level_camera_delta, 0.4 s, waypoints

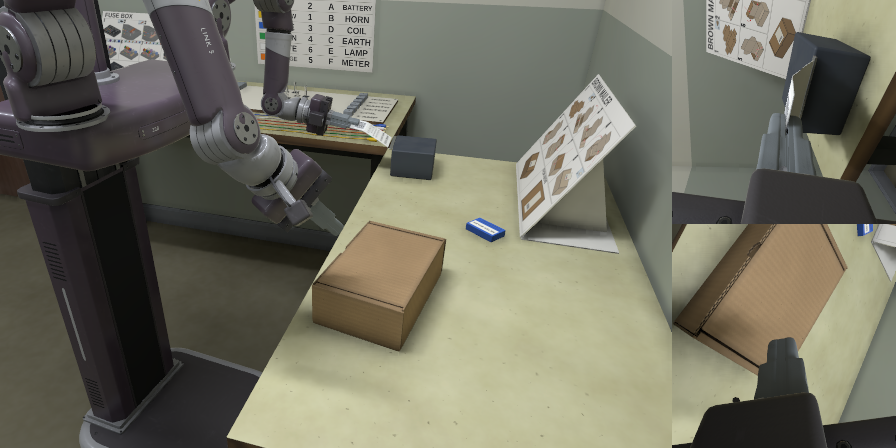R -2 367 655, 56 74 37, 64 -67 39, 0. L 54 429 1313, 96 17 -21, -17 98 3, 0. Base. Camera 549, 1 49 87, 100 -1 0

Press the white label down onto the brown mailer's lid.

R523507486500500500501 L480468402500501501499 B499500500
